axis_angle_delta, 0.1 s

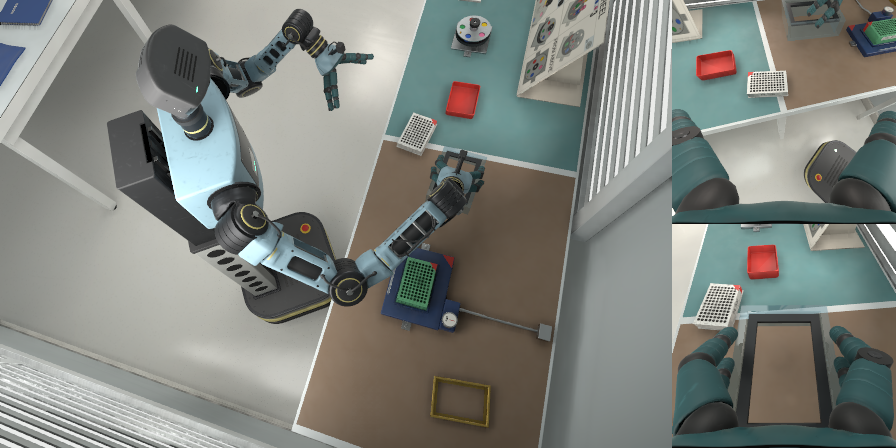R 638 -181 133, 49 56 -67, 76 -65 1, 96, tips 19 -56 131, 19 56 131, -19 66 128, -19 -66 128. L 456 152 200, 46 -57 -68, -77 -64 1, 112, tips 19 95 113, 19 -95 113, -19 -92 115, -19 93 114. Base. Camera 263 -648 1218, 1 38 -93, 94 -32 -12

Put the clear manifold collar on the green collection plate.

right position: -3.9 -4.2 0.0; rotation: 0.06 0.08 1.00 1.0; gripper: 9.6; thumb: 0.0 0.0 0.0; index: 0.0 0.1 0.0; middle: 0.0 -5.4 0.1; ring: 0.0 5.4 0.1
left position: 0.0 0.0 0.0; rotation: 0.83 -0.41 0.38 0.1; thumb: 0.0 0.0 0.0; index: 0.0 0.0 0.0; middle: 0.0 -0.1 -0.2; ring: 0.0 0.2 -0.2
base: 0.0 0.0 0.0
